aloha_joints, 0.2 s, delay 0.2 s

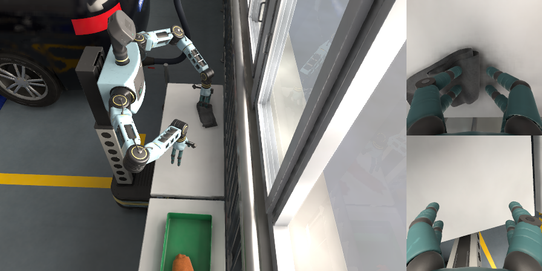R joints 78 71 -103 132 -110 74 -6, 334 -238 124, 0 0 -100, -35 -94 0, 112, tips 18 -66 131, 19 66 131, -19 66 131, -19 -66 131. L joints 74 51 -110 89 88 -54 -66, 452 245 22, -4 -14 -99, 24 96 -14, 39, tips 18 27 131, 19 -28 131, -19 -31 131, -19 28 131. Torso joints 729. Base. Camera 459 -1157 1462, 0 62 -79, 100 3 2
[1.300, 0.882, -1.922, 1.552, 1.538, -0.950, -1.151, 0.35, 0.018, 0.027, 0.131, 0.019, -0.028, 0.131, -0.019, -0.031, 0.131, -0.019, 0.028, 0.131, 1.355, 1.239, -1.802, 2.295, -1.919, 1.297, -0.104, 1.00, 0.018, -0.066, 0.131, 0.019, 0.066, 0.131, -0.019, 0.066, 0.131, -0.019, -0.066, 0.131, 0.729, 0.000, 0.000, 0.000]

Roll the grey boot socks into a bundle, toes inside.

[1.293, 0.867, -1.926, 1.545, 1.528, -0.946, -1.136, 0.23, 0.018, 0.019, 0.131, 0.019, -0.022, 0.131, -0.019, -0.026, 0.131, -0.019, 0.020, 0.131, 1.356, 1.235, -1.801, 2.291, -1.915, 1.298, -0.106, 1.00, 0.019, -0.067, 0.132, 0.019, 0.066, 0.131, -0.019, 0.066, 0.131, -0.019, -0.066, 0.131, 0.728, 0.000, 0.000, 0.000]
